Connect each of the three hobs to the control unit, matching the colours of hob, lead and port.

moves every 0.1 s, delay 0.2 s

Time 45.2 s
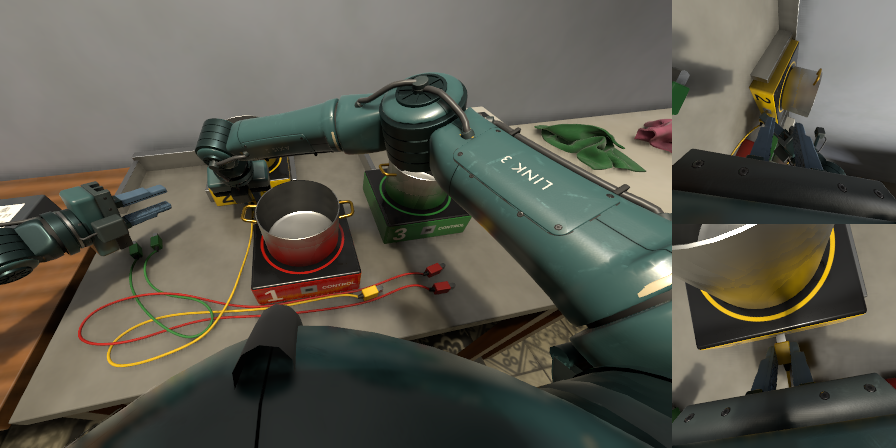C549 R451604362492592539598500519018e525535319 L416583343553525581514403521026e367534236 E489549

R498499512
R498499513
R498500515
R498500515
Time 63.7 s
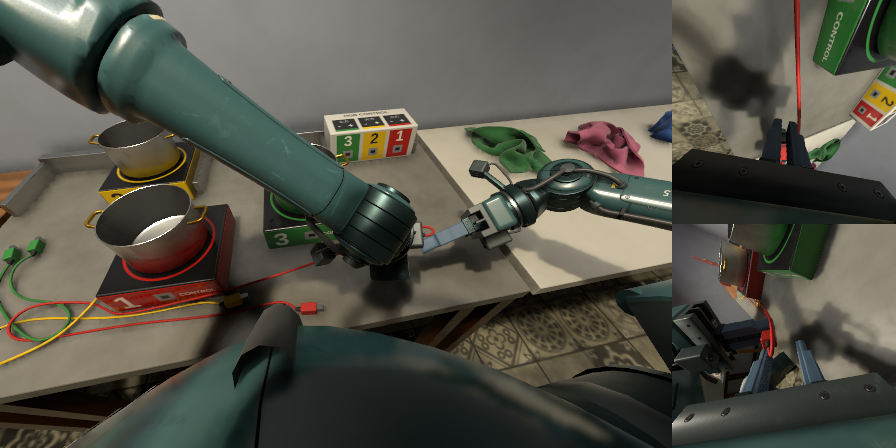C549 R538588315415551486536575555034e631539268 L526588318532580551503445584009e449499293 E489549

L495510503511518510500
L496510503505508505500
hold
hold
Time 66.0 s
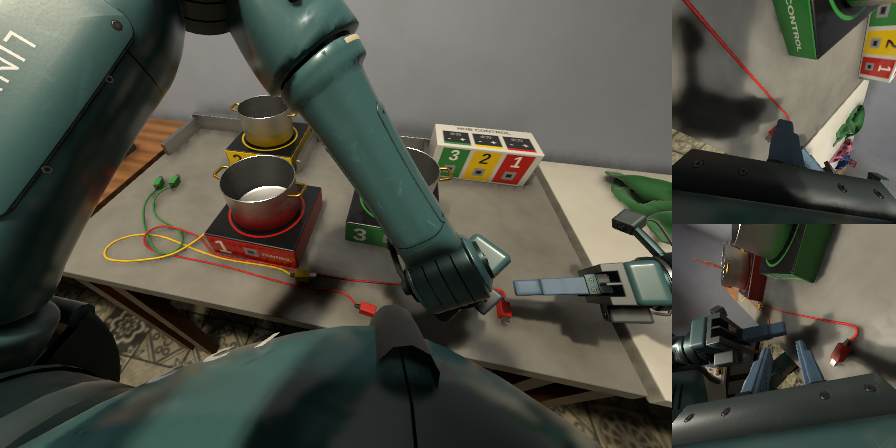C549 R567585295416551521555575537034e634539214 L556592303554575537561434543000e480498305 E511549

R500487500
hold
hold
hold
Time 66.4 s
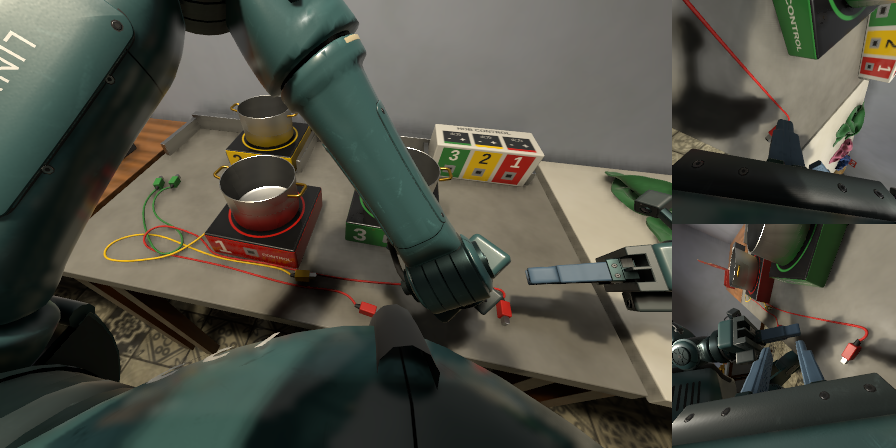C549 R567577294417551521555575537034e634538212 L556592303555575537561434543000e480498306 E511549

B500498497
B500492488
B500483475
B499476463
B499471456
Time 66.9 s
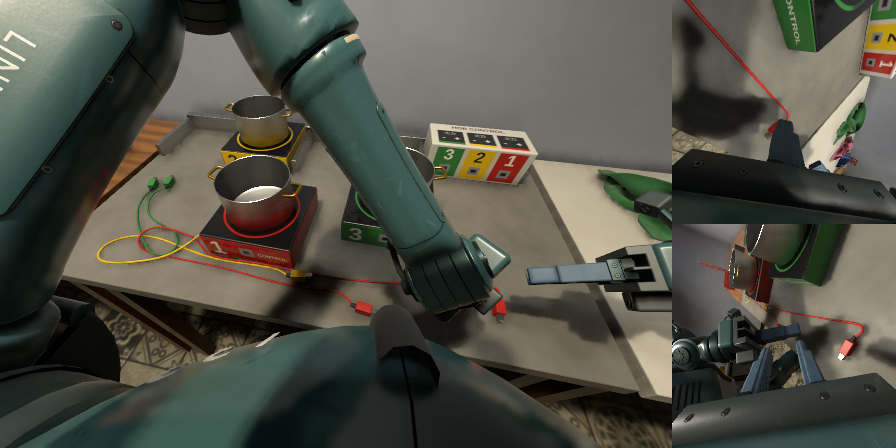C549 R567577294417551521555575537034e634538213 L557592303555575537561434543000e479498305 E511549

B499470455
B500472459
B500478466
B500486478
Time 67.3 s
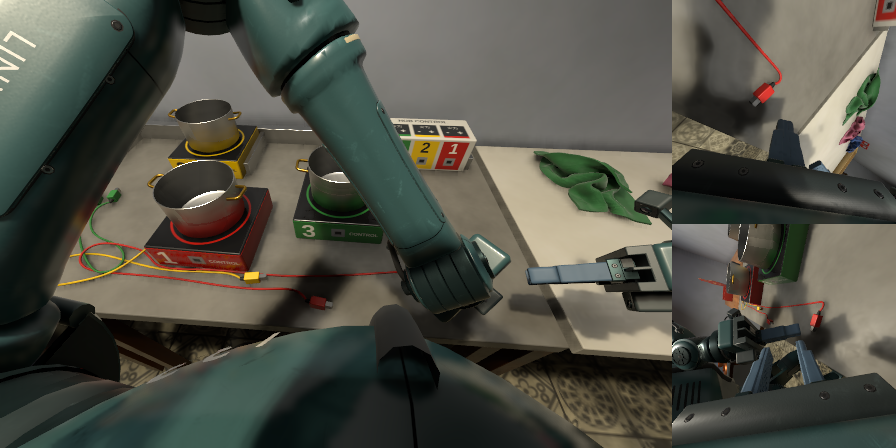C549 R567578294416551521555575537034e633538214 L556592303554575537561434543000e477498305 E511549

hold
hold
L498500500499499499540 B500500500
L492500500494493498540
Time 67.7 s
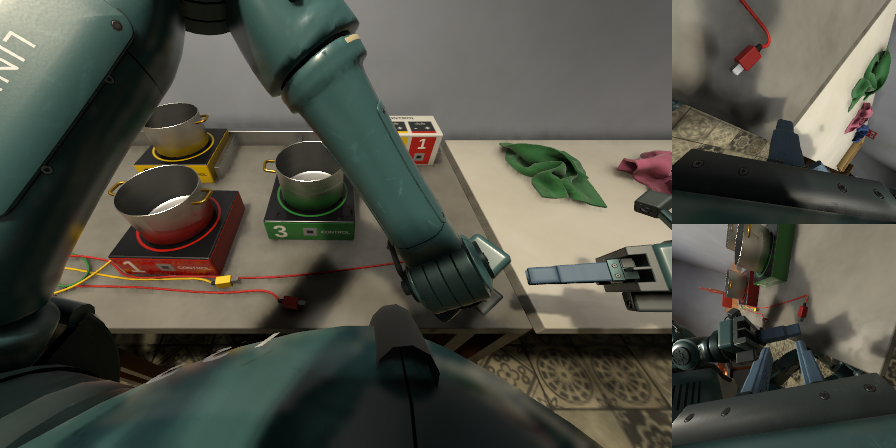C549 R567578295416551521555575537034e634538212 L556592303554575537562434543000e480498306 E511549

L485500499488486497540
L476500499482477494535
L472501499478471493500
L472501499476467493500
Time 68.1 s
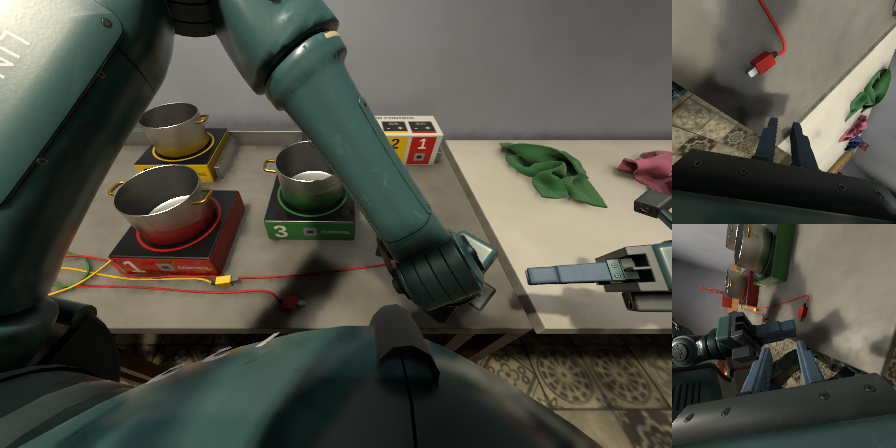C549 R567578294416551521555575537034e634538212 L552592302552577536552438559024e476499308 E511549

L473501499476466493500
L474501498477465493500
L476501498477464494500
L477501499478464495500
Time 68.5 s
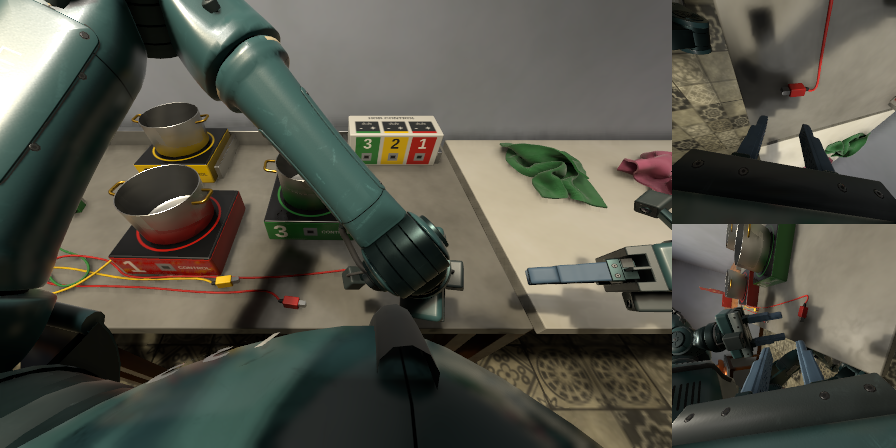C549 R567578294416551521555575537034e634538212 L540593302545584531508462592045e464504316 E511549

L478501499480464496500e479510507
L478501499480463496500e480509505
L478500498481462496500
L478500499482461497500
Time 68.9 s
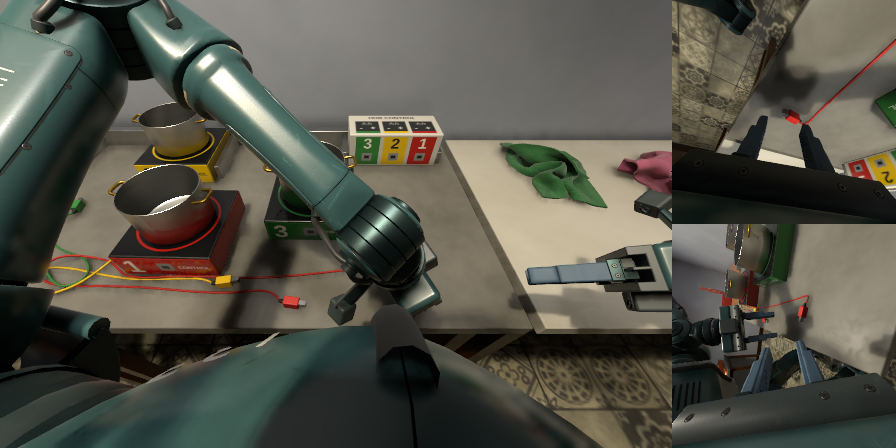C549 R567577294416551521555575537034e634538212 L530593301537589525455493589045e453510320 E511549

L478501499483461498500
L478501498484461499500
L479500499485461499500e485504500
L479500499485460500500
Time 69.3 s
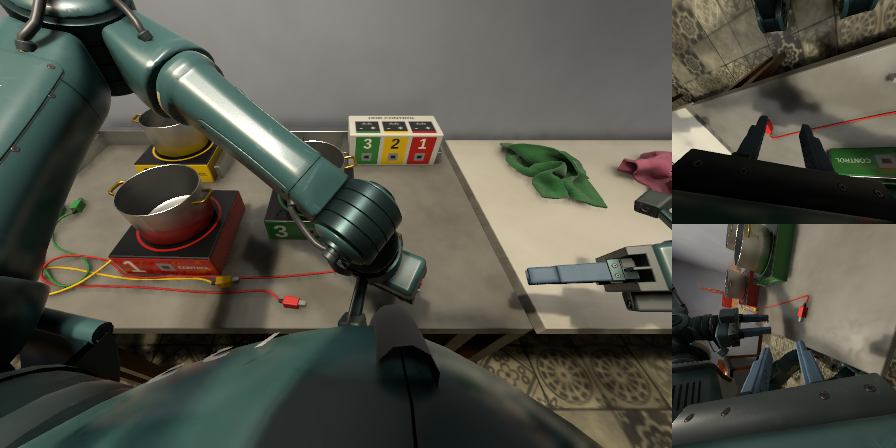C549 R567577294416551521555575537034e634538212 L521593301528594519414516549045e444514322 E511549

L478501499486460500500
L477501498488459501500
L476500498489459502500
L476500499489459502500e483498496
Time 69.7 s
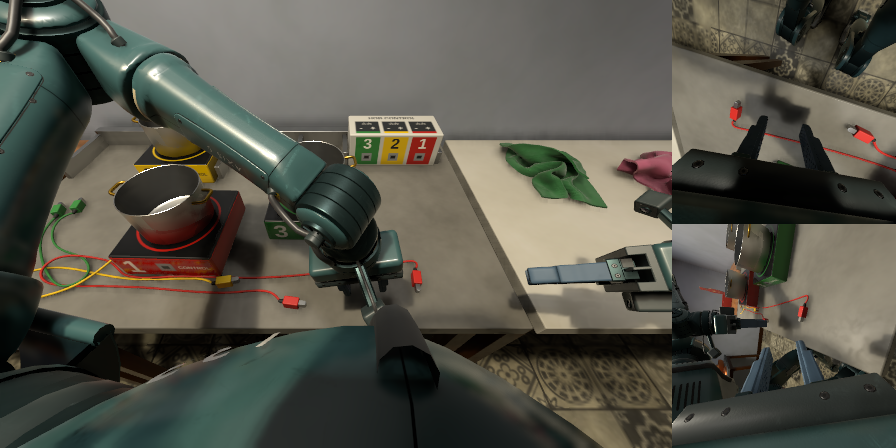C549 R567578294416551521555575537034e634538212 L511594300520597513403521489045e437517322 E511549

L475500499490458503500e482498496
L475500499492458504500e484498496
L474500498493459504500
L472500499494460504500
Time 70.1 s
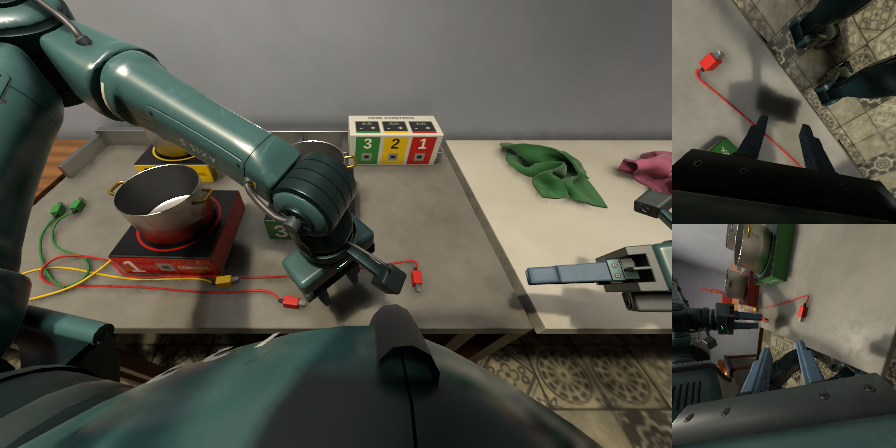C549 R567577294416551521555575537034e634538212 L501593299510599507427512433045e430517321 E511549

L472500499495464505500
L475499499496472504500
L479499499498482503500
L481500499499491502500
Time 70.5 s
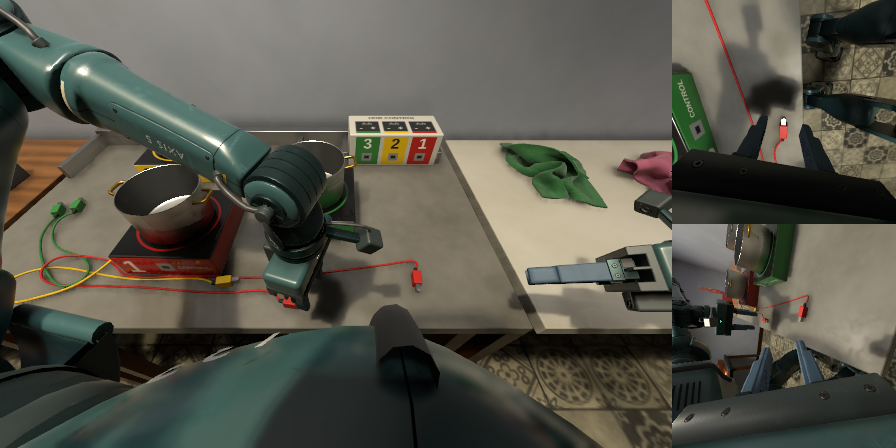C549 R567577294416551521555575537034e634538212 L489594299502600501474502404045e421517319 E511549

L484500500
L490500500500500500500
hold
hold
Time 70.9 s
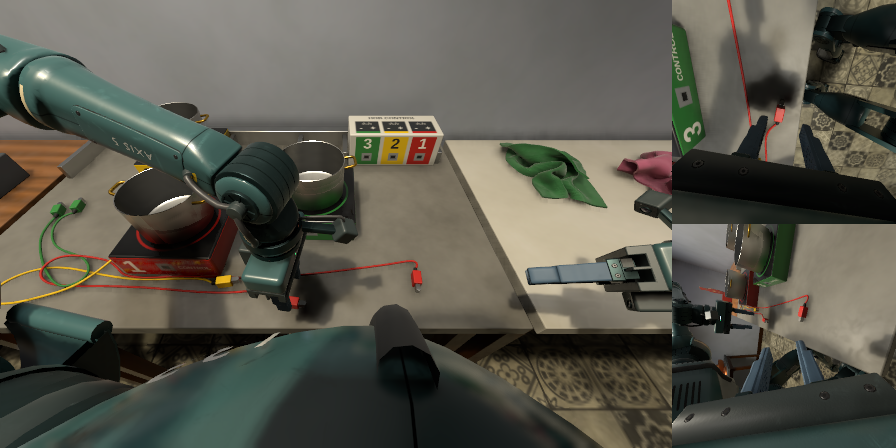C549 R567577294416551521555575537034e634538212 L482593298500600500485500401045e413518316 E511549

hold
L511500503500507500500e513496505
L523500505500515500500
L537500508500527500500
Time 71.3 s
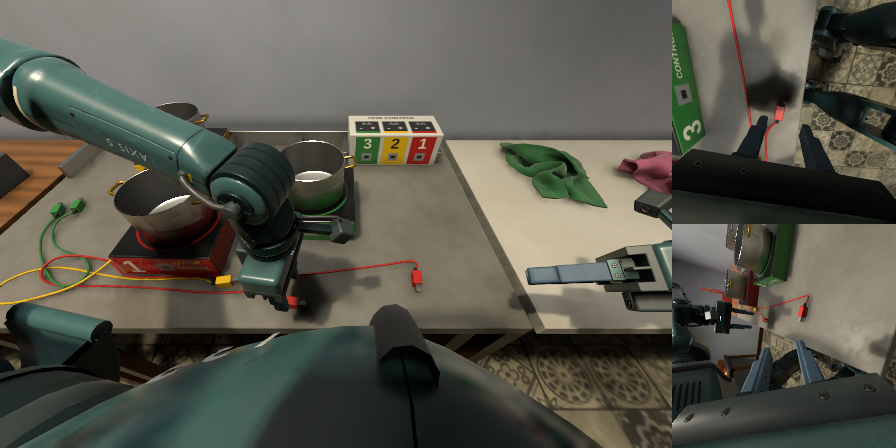C549 R567577294416551521555575537034e634538212 L482593298500600500484500401045e411518315 E511549

L545500509499537500500
L547501510499543499500
L546501509500545499500e543505510
L545500509500545499500e544504506
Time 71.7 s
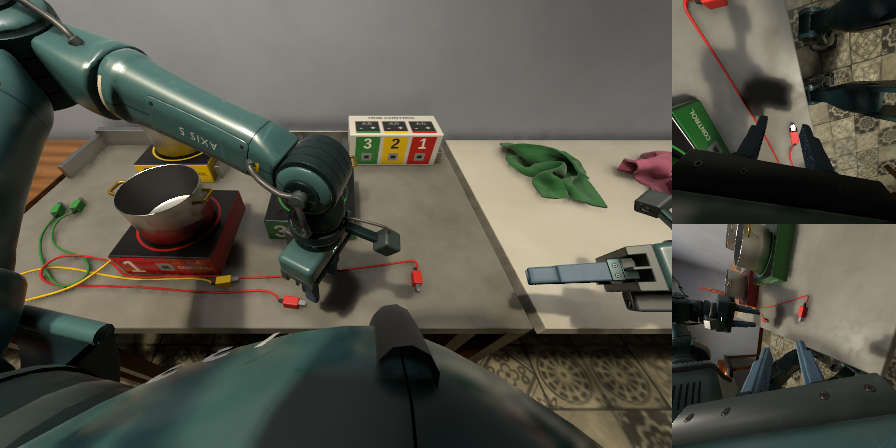C549 R567577294416551521555575537034e634538212 L498593302500600500444499417045e426518321 E511549

L546500509500546499500
L547500510500545499500
L547500510500542499500
L543500509500534499500
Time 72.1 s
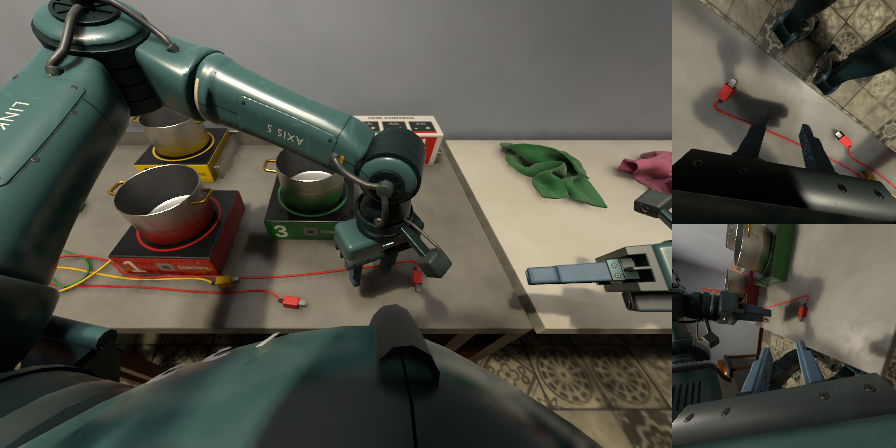C549 R567578294416551521555575537034e634538212 L517594306500600500405500469045e445520324 E511549

L536501508500524499500
L528500506500512499500
L521500504
L511500502
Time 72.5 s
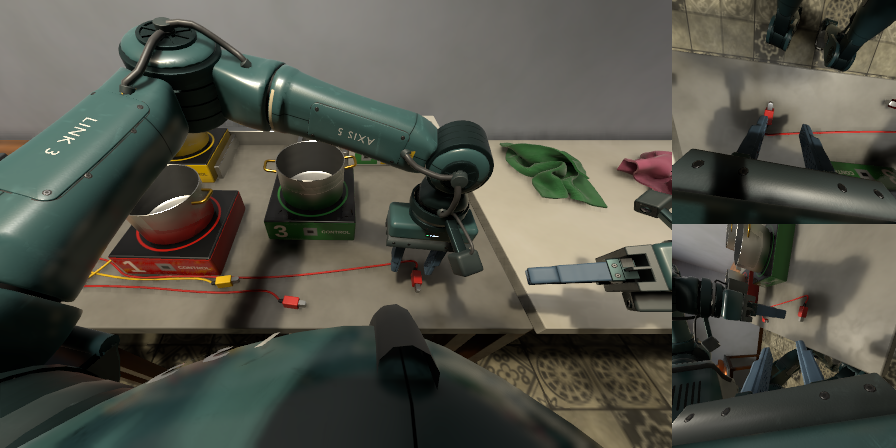C549 R567577294416551521555575537034e634538212 L534594310500600499401500513045e461525323 E511549

L504500501
hold
hold
L499509495500500500481
L499519491
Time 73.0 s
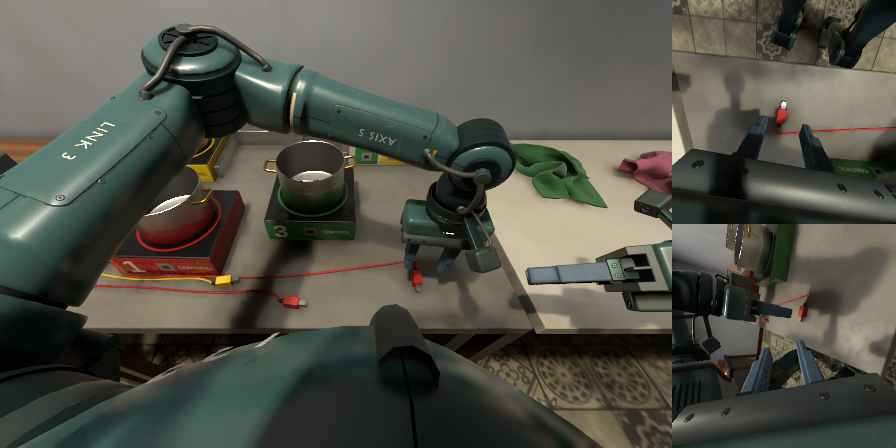C549 R567577294416551521555575537034e634538212 L539593311500600500401500513045e466526322 E511549

L500528488
L500531489
L500527493
L500519497500500500474
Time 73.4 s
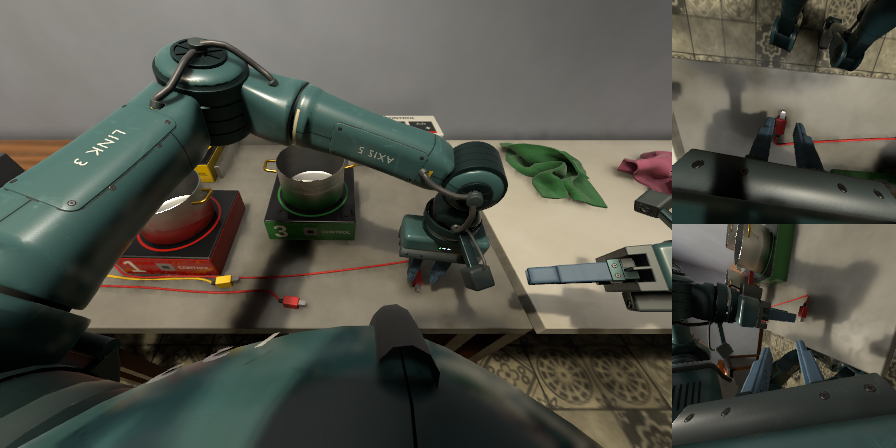C549 R567577294416551521555575537034e634538212 L538601308500600500401500513026e467529322 E511549

L500510500
hold
hold
L500498500
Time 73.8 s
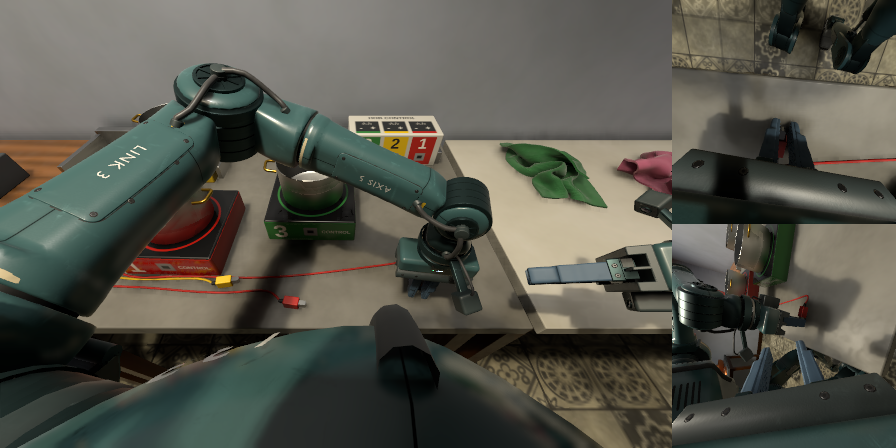C549 R567577294416551521555575537034e634538212 L538609306500600500401500513009e469534322 E511549

L500490501e498491500
L501479502500498499500
L503471506500492498500
L505470512499484497500
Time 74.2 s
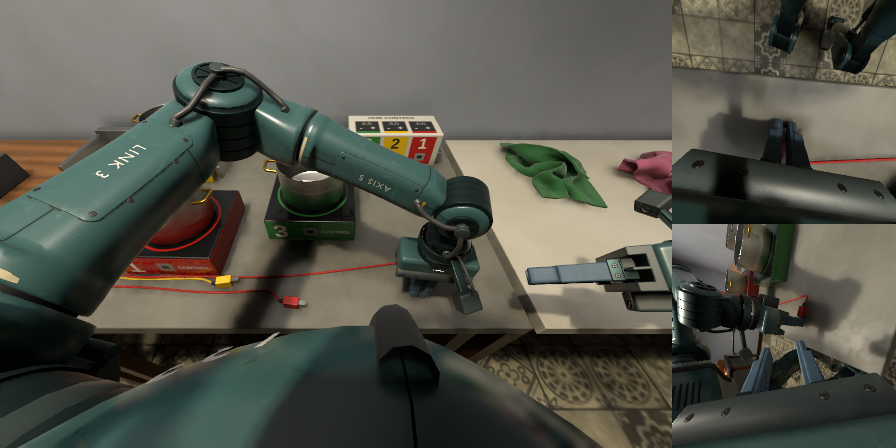C549 R567578294416551521555575537034e634538212 L538608306500600500401500513007e469533322 E511549

L508473519498473495500
L510479524496463493500
L510484526495458491500
L509487525494457491500
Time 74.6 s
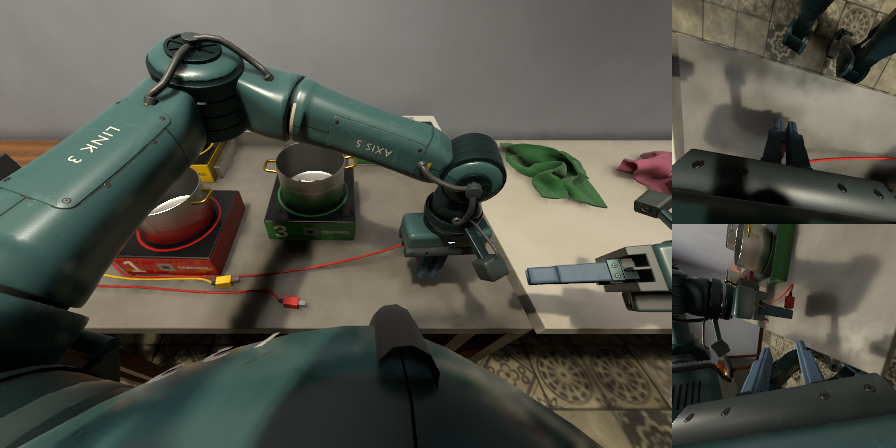C549 R567578294416551521555575537034e634538212 L540596311505600499401505490007e465527323 E511549

L509490522492458492500
L509492521491458492500e489500502
L509494521489458492500e490500502
R500500501500501500500 L509494520488459492500e491500501
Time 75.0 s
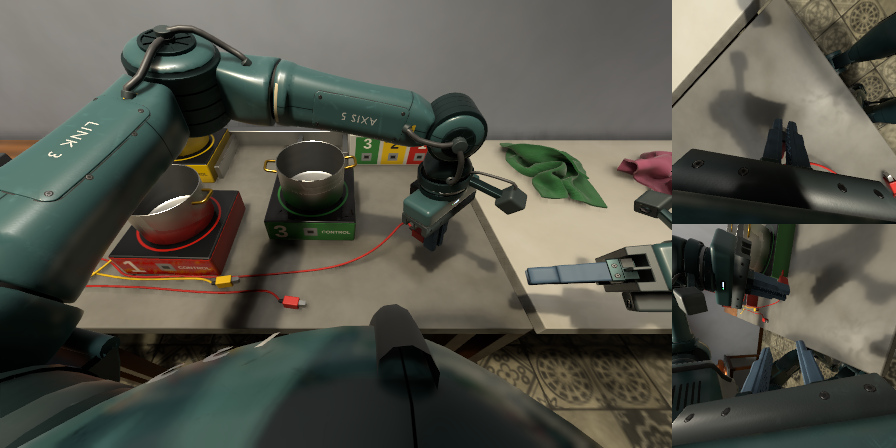C549 R567578294416551521555575537034e634538212 L544590321519598497426513434007e460527324 E511549

R501500509500503500500 L509496519486459493500
R501500519500507499500 L510496518485459493500
R501500533499514498500 L511497518483460493500
R502501543499521498500 L512499517482461493500
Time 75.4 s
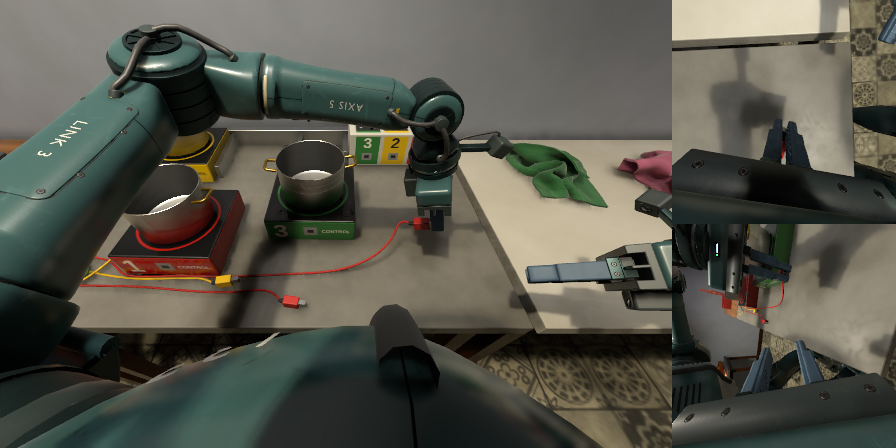C549 R568577296417551523556575536034e634538212 L548587330533594496479503402007e456527324 E511549

R503501550500526499500 L512500518480461493500
R504502551500528499500 L512501518479462493500
R502502550501528500500 L513500519478463493500
R501501546502525501500 L513500519478466494500
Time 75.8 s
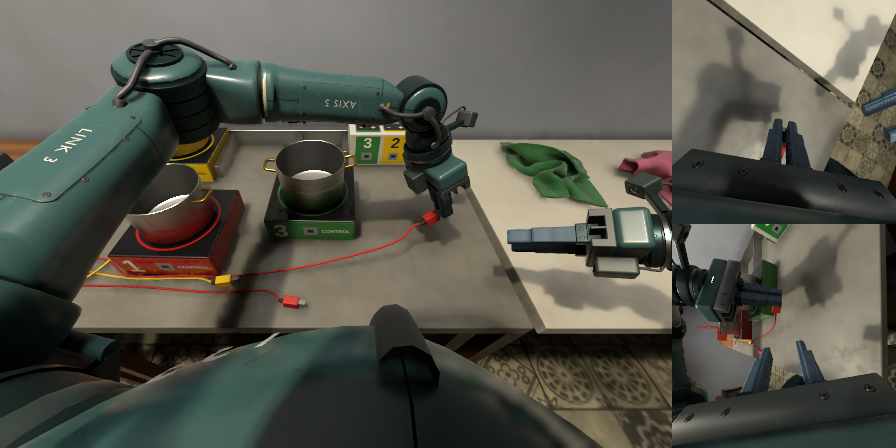C549 R568577313427553544565574518034e635540219 L553586337546589494535476409007e455530325 E511549

R498502538502518502500e499502527 L514500520478467494500
R496504532501512501500e498500528 L516500521477467494500
R495506524501506500500e497502524 L515500520478471494500
R494507516 L513501518481477496500
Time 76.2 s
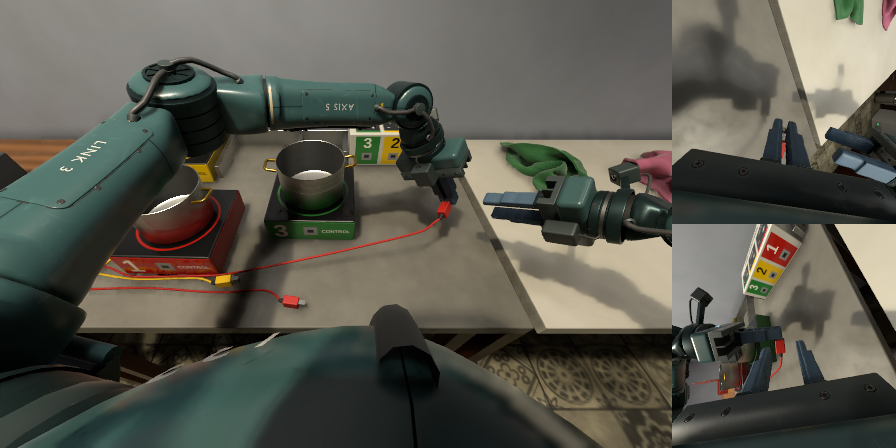C549 R569579332446551566566575496034e635542231 L558586346558581493569447451007e456535325 E511549

R496505507500501500500 L508500512489487497500
L503500504496495499500
R500500500
L500500500500500500500
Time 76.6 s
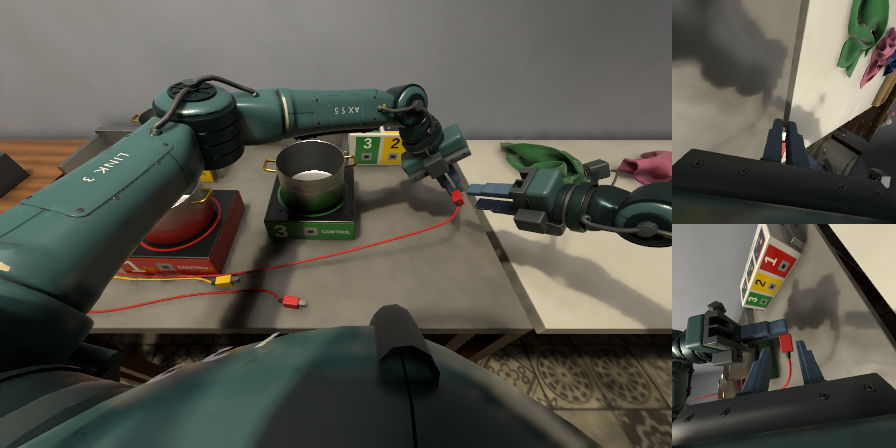C549 R566581339449551570566575493034e634543238 L563587353566575493575434491007e460539324 E511549

hold
hold
hold
hold
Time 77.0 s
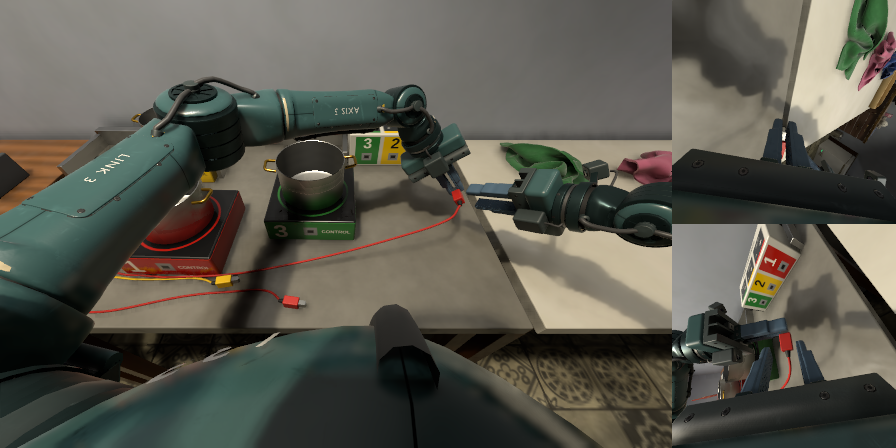C549 R566581340450551570566575493034e634543239 L563587353566575493574434492007e460539324 E511549

R495507505
R489513511
R488514514 L500500500
R490511512500500500466
R494506507
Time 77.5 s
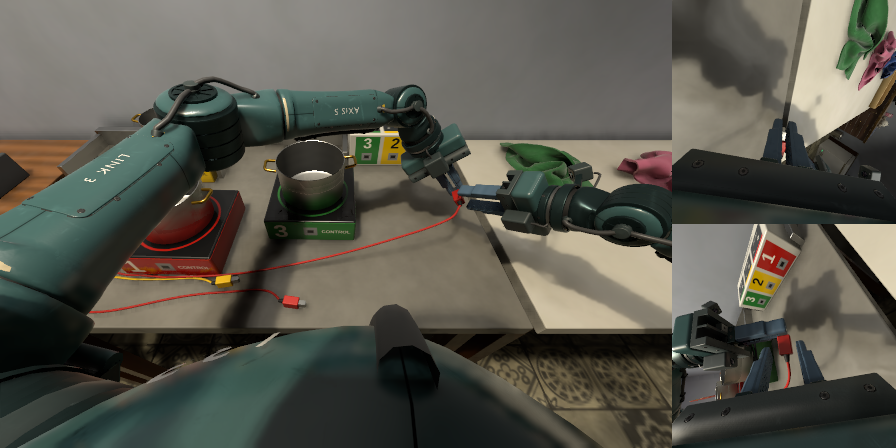C549 R563584343450551570566575493034e633544242 L564587353566575493574434492007e460539324 E511549

hold
hold
hold
hold
